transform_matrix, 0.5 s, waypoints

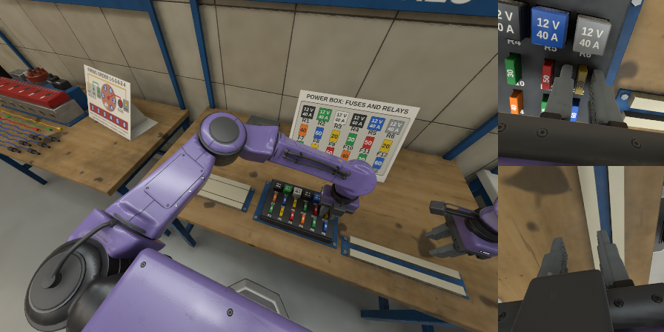R 443 -387 115, 0 0 -100, -100 -4 0, 38. L 456 -117 60, 0 0 -100, 4 -100 0, 22. Base. Head 22 51. Camera 121 29 623, 58 24 -78, 38 -92 0
right matrix: 0.043 -0.999 0.000 0.443 -0.999 -0.043 -0.001 -0.387 0.001 0.000 -1.000 0.115; gripper: 0.038
left matrix: 0.999 0.044 0.003 0.456 0.044 -0.999 -0.003 -0.117 0.003 0.003 -1.000 0.060; gripper: 0.022
base: 0.000 0.000 0.000
head: 0.392 0.888

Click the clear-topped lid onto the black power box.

right matrix: 0.045 -0.999 0.001 0.443 -0.999 -0.045 -0.002 -0.387 0.002 -0.001 -1.000 0.115
left matrix: 0.999 0.043 0.003 0.475 0.043 -0.999 0.005 -0.062 0.004 -0.005 -1.000 0.101; gripper: 0.036
head: 0.382 0.883
